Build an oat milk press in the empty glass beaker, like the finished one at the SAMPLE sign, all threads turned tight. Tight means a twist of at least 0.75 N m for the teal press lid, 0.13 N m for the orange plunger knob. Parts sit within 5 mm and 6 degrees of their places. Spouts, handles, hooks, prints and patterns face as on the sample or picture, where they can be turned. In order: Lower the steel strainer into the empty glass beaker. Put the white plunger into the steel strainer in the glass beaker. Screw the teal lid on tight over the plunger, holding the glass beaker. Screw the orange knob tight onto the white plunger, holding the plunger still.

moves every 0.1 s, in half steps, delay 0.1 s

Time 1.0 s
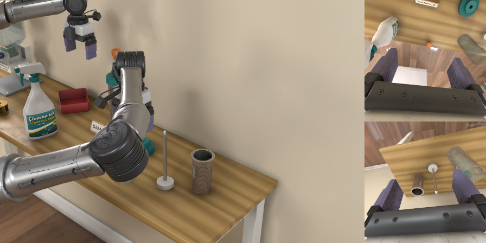C530 R467689564500600500423500564094e467658484 L415678663500600500577500436094e336647647

hold
B500497499
B500488495
B500476491
B500463486
B501452482
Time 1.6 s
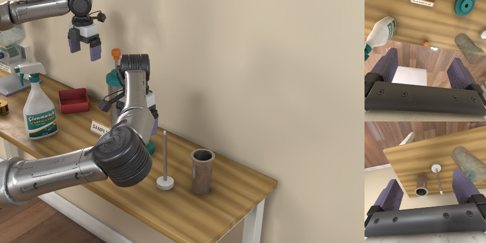C530 R472689558500600500424500565094e470658479 L422678658500600500576500435094e341647644

B501444479
B502437476
B504433475
B505432474
B506433474
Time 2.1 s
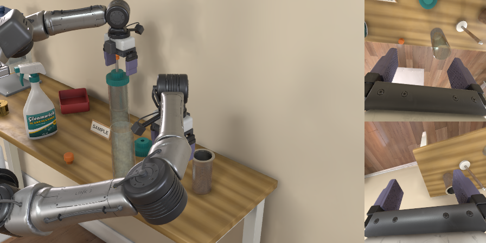C530 R498689526500600500430500571094e488658450 L456678630500600500570500429094e373647624

B507436475
B507441477
B507449481
B507459484
B506470488
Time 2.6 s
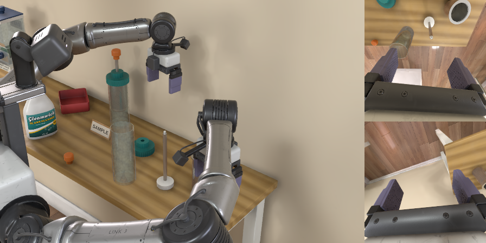C530 R523689495500600500436500577094e507658418 L490678602500600500564500423094e407647602

B503482493
hold
hold
hold
hold
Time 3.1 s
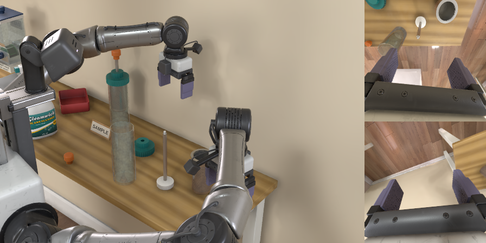C530 R527689489500600500437500578094e512658410 L496678597500600500563500422094e416647596

hold
hold
hold
hold
hold
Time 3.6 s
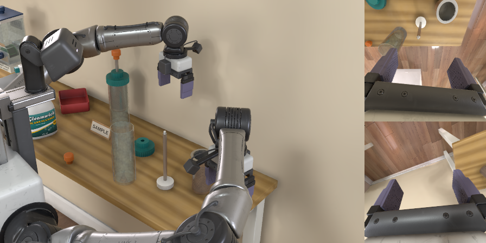C530 R528689489500600500437500578094e512658410 L496678596500600500563500422094e416647595

hold
R500494500e500494500 L500494500e500494500
R500480500e500480500 L500480500e500480500
R500462500e500464500 L500462500e500464500
R500450500e500454502 L500450500e500454498
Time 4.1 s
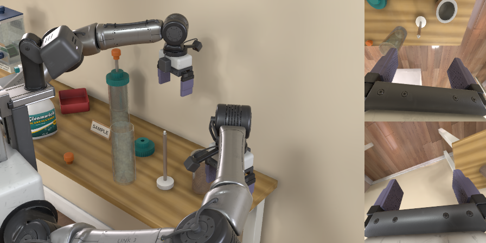C530 R528686488500600500437500578094e512656410 L496675596500600500563500422094e416645595

R500446500e500452502 L500446500e502452496
R500450500e500454502 L500450500e502454498
R500456500e500456500 L500454500e500456500
R500464500e500458500 L500464500e500458502
R500478500e500468498 L500478500e498468504
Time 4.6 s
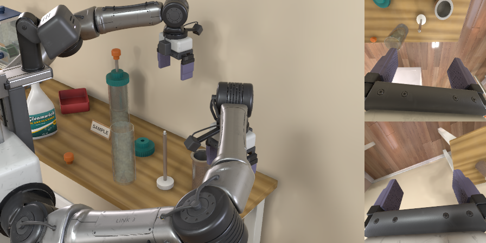C530 R528673489500600500437500578094e512644410 L496662596500600500563500422094e416633595

R500492500 L500492500e500484504
hold
L500500500
hold
hold
R495508512495506506500 L504512498
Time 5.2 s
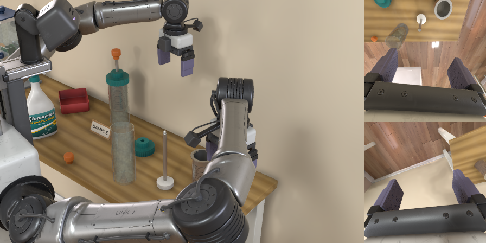C530 R528671489500600500437500578094e512640410 L496660596500600500563500422094e416629595

R487520525493514511500 L510530497
R477538544488524521500 L521558496
R470550559483532526500 L527578495
R462560570480538534500 L531594495e526542503
R460562576482540536500 L533596495e528544499
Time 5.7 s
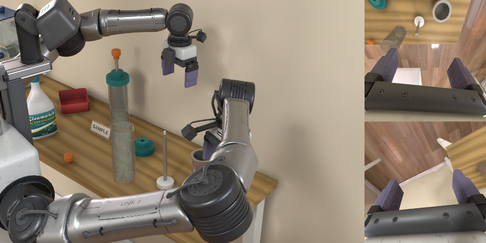C530 R523680499483598491453500588094e516639425 L501673595500600500562500422094e420637597

R460564578486540539500 L535598494e530550497
R459564580490540539500 L535600492e533552493
R459562580494542542500 L533600493e533554491
R459562582496542542500 L533600493e533558487
R459562582498542542500 L533600493e534560483
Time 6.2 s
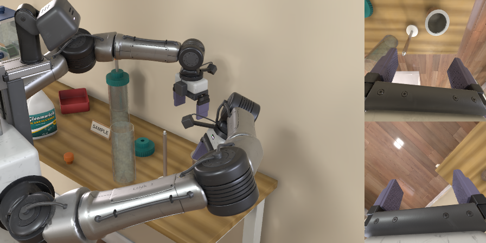C530 R513694517450586492485500599094e521644441 L509696594500600500563500422094e427648595

R461562584502542542500 L533600491e532562479
R463560585506542543500 L531596493e531564477
R463560587508542541500 L527590495e529560475
R465560587512542539500 L519568496
R465558589516542540500e505582525 L510546497
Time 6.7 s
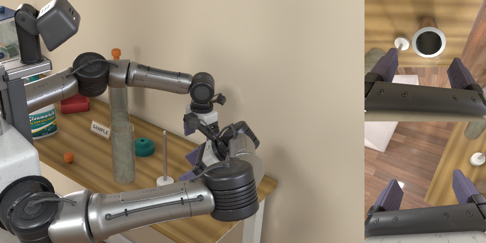C530 R503710539423562517521501598094e525661453 L517722592500600500563500422094e436664589

R469558587518544538500e504588523 L504520500
R469558587520542538500e496598518
R471556583523540535500e492606519
R476550576523538531500 L500500500
R482540558518530522500
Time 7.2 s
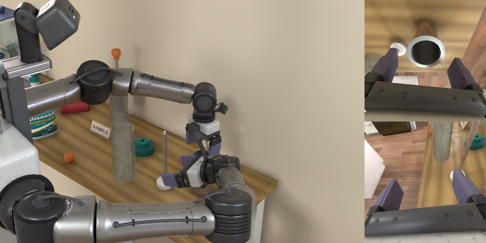C530 R494727564421526555557500582094e524690461 L518728592500600500563500422094e437668588

R490524539513522513500
R498512520507512507500
R501504506
hold
hold
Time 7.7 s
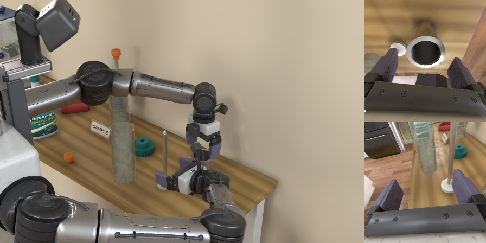C530 R491732571427514567568501574094e522698463 L518728592500600500563500422094e437668588

L500512498
L500524498
L500530496
L500526498
L500516500
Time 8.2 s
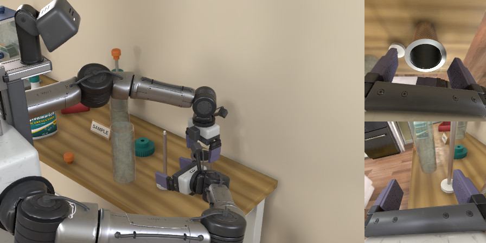C530 R492732570427514567568501574094e522698462 L518731591500600500563500422094e438670588

hold
hold
L500500500500500500497
hold
hold
L500500500500500500497
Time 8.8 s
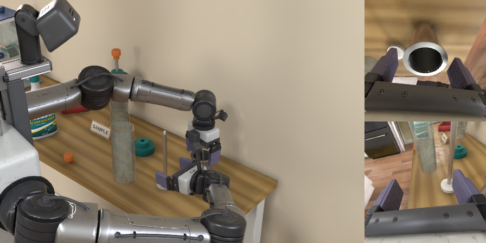C530 R492732570427514567568501574094e522698462 L518734591500600500563500422091e438672588

hold
L500500500500500500497
hold
L500500500500500500497
hold
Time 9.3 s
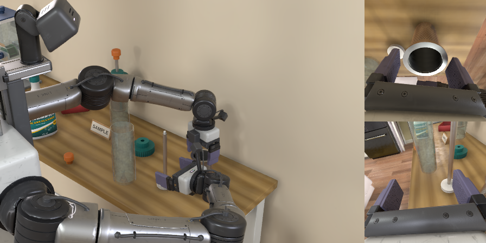C530 R492732570427514567568501574094e522698462 L518734591500600500563500422086e438672588

L500500500500500500497
hold
L500500500500500500497
hold
L500500500500500500497
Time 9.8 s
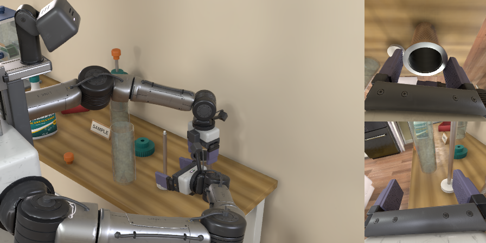C530 R492732570427514567568501574094e522698462 L518734591500600500563500422077e438672588

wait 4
L500484500
L500462500
L502430500
L502406500e494446497
L500390500e495434493
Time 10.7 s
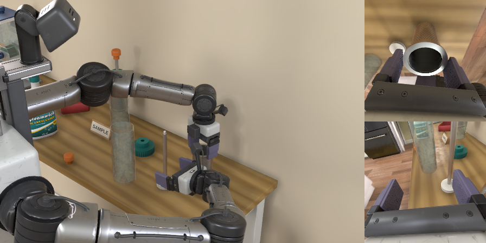C530 R491732570427514567568501574094e522698462 L518726591500600500563500422076e437668588

L498386500
L494386501
L488386503
L475390507
L459398510e460432522
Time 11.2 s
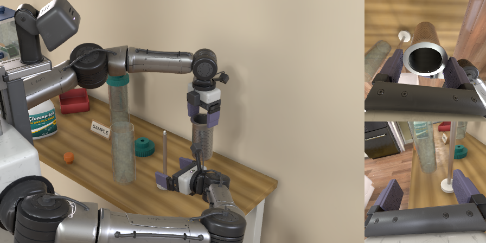C530 R492732570427514567568501574094e522698462 L517697591500600500562500422076e435652587

L436412513
L416428519
L401452522
L393470523e396458570
L389488525e393470565
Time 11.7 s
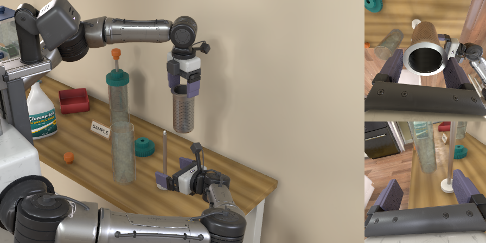C530 R492732571427514567568501574094e522698462 L497676596500600500562500422076e412635602

L387498524e391480561
L387506524e392492555
L387508524e392498549
L391514525e395506543
L397516523e402510536
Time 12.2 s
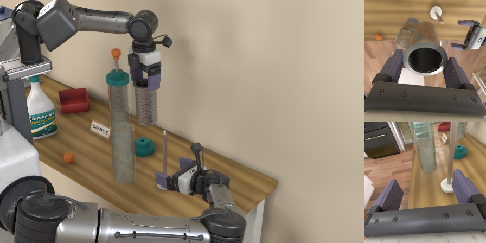C530 R492732570427514567568501574094e522698462 L468675602501600500563500422076e384632616

L424520518
L453520511
L479514504
hold
hold
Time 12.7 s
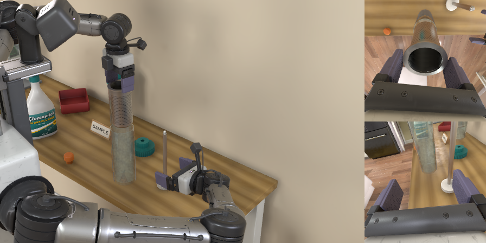C530 R491732570427514567568501574094e522698462 L454679605500600500562500422076e373634620

hold
L498510498
L496522498
L498538498
L500550500
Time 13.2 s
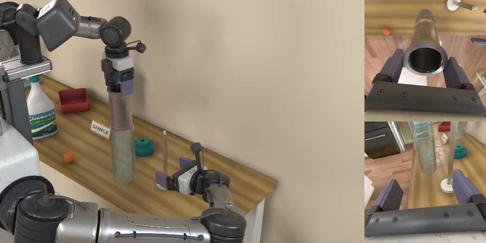C530 R492732570427514567568501574094e522698462 L453682605500600500563500422076e373635620

L500564500e505520509
L500574500
L502580500
L502582502
L502578502
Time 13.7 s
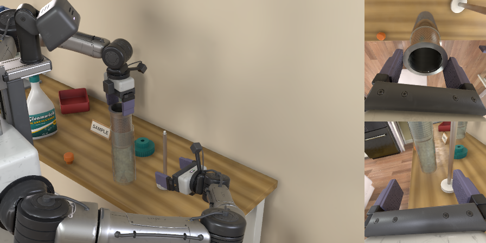C530 R491732570427514567568501574094e522698462 L454700605500600500562500422076e374642623

L500574502e511528507
L500558500
L500536500
L500516500
hold
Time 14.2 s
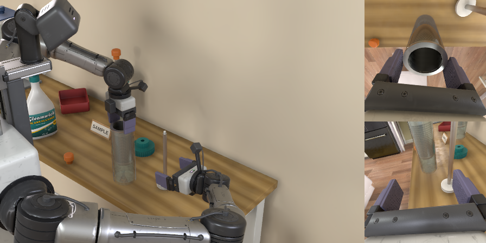C530 R492732570427514567568501574094e522698462 L454715605500600500563500422076e377649625

hold
hold
L500500500500500500512
hold
hold
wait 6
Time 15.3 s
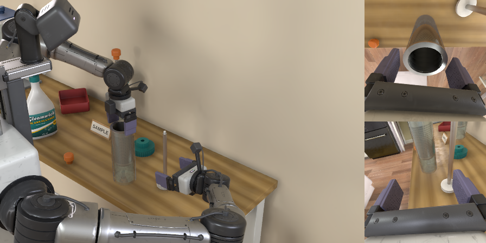C530 R492732570427514567568501574094e522698462 L454716605500600500563500422088e377649625

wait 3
L512494497500500500497
L529490493
L556482486
L577476480
L591472475500500500497e584484467
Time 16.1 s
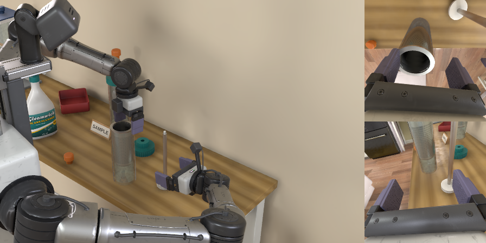C530 R491732571427514567568501574094e522698462 L461713603500600500563500422085e382648623

L595474474
L593476476500502500497
L587482477
L564494483500500498497
L539504490
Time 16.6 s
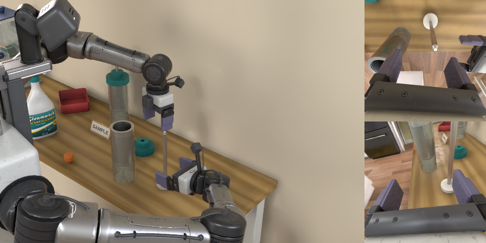C530 R492732570427514567568501574094e522698462 L485707597499600500562500422078e404647614

L516506498500500498497
hold
L500500500502500500497
L500500500
L500500500500500500497
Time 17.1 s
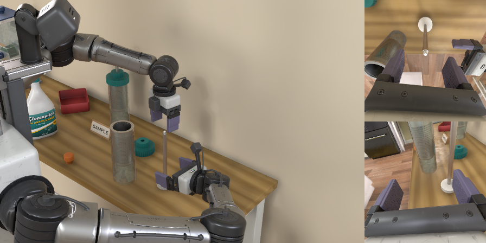C530 R492732571427514567568501574094e522698462 L488708596500600500562500422072e409648611

hold
L500500500500500500497
hold
L500500500500500500497
L500502500500500500475
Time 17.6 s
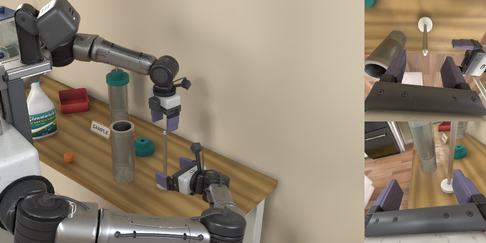C530 R492732570427514567568501574094e522698462 L488708596500600500562500422063e409648611

L500510500
L500520498
L498532498e504508500
L498538500
L500540500
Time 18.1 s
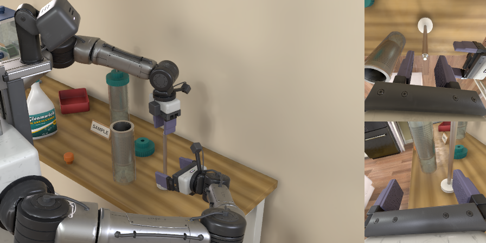C530 R492732570427514567568501574094e522698462 L488714596500600500562500422041e410650612

L500540500
L502534500
L500526500
L500514500
hold
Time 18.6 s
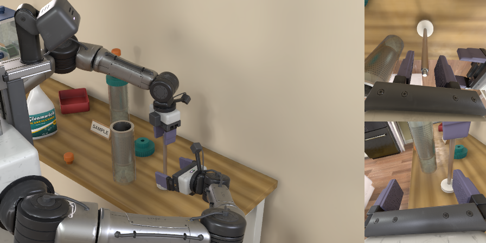C530 R492732570427514567568501574094e522698462 L488721596500600500562500422041e411655612

hold
L500500500500500500460
hold
hold
hold
hold
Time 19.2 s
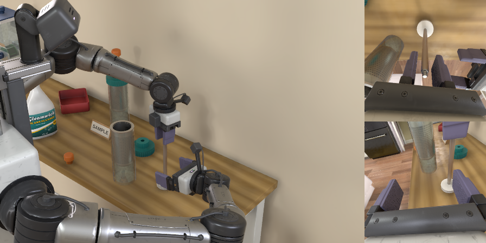C530 R492732570427514567568501574094e522698462 L488721596500600500562500422025e411655612

hold
hold
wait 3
L500486502
L500468502
L502438500
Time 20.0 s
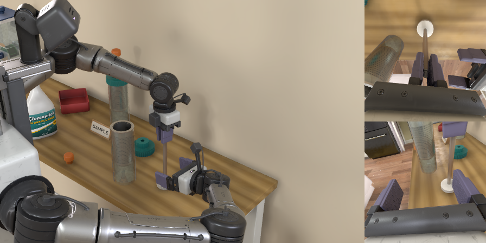C530 R492732570427514567568501574094e522698462 L488721596500600500562500422011e411654612

L500416500e493456491
L500400500e489448489
L500396500e489448487
L498396500e489452487
L496396502e487454487
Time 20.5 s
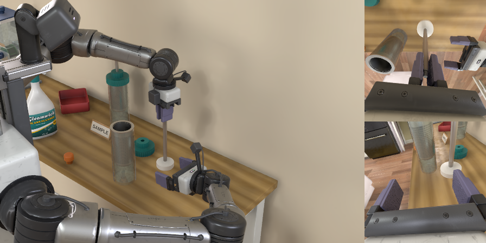C530 R492732570427514567568501574094e522698462 L488697596500600500562500422011e408641610

L485396505e479456490
L471400507e470456495
L452410513e453460505
L436424517e438464514
L419446522e421474524
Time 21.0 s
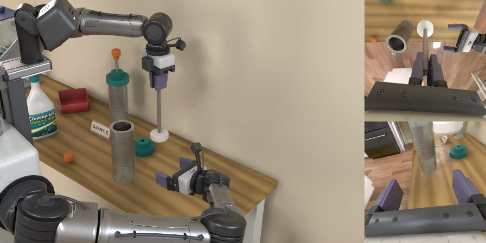C530 R492732570427514567568501574094e522698462 L480672598500600500562500422011e398631610

L407466524e411484529
L405486526
L409498523
L432504517
L455506511
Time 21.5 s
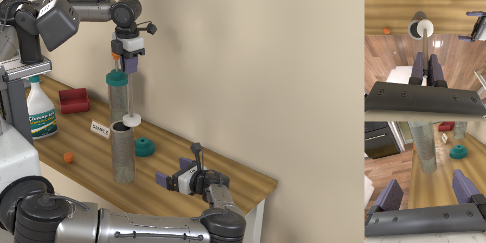C530 R491732570427514567568501574094e522698462 L460665603500600500562500422011e379629616

L479502506
hold
hold
hold
L500512500
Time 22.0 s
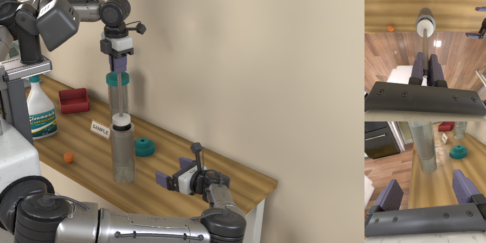C530 R492732570427514567568501574094e522698462 L454666605500600500562500422011e374631618

L500524500
L500534500
L500540500e497510506
L500558500e499518510
L500574500e499526514
